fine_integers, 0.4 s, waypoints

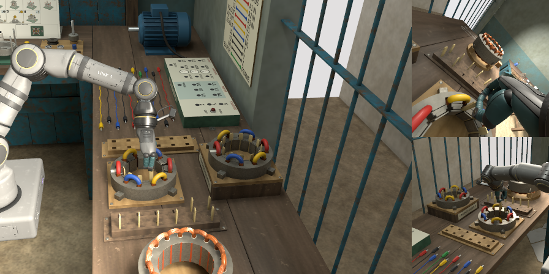R 488 -58 896, 1 0 -100, -13 -99 0, 0, tips 15 34 89, 16 42 90, 5 37 55. Base. Camera 373 -1055 1637, 22 82 -53, 97 -21 7
48828,-5844,89584,31336,-2020,159,0,1451,3436,8882,1645,4216,8974,507,3674,5468,0,0,0

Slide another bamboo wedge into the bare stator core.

48810,-5757,87473,31346,-1984,33,0,1865,5466,7495,2046,2403,7559,508,3802,5276,-17,4,1
